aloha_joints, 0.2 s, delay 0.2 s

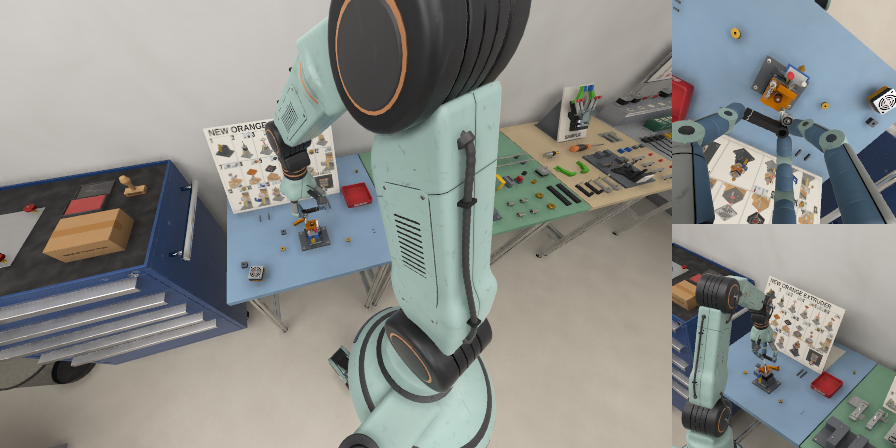R joints 3 13 115 1 44 -71, 417 -25 151, 1 0 -100, 38 92 0, 37, tips 0 -55 147, 11 6 149, -10 6 149. Torso joints 287. Base. Camera 27 164 678, 45 -36 -82, -63 -77 0
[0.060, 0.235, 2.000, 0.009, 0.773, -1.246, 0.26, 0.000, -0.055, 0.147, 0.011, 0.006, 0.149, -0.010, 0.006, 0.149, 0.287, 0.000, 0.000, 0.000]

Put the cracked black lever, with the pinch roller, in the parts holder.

[0.068, 0.231, 1.999, 0.011, 0.780, -1.256, 0.15, 0.000, -0.050, 0.147, 0.010, 0.003, 0.148, -0.008, 0.004, 0.147, 0.287, 0.000, 0.000, 0.000]
